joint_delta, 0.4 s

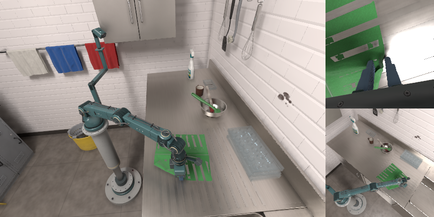R joints 38 71 27 -1 77 -30, 542 -425 920, 7 -5 -100, -12 -99 4, 22. Camera 478 -807 1647, 1 78 -62, 100 -6 -7

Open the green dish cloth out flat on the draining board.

R504482479496533503509
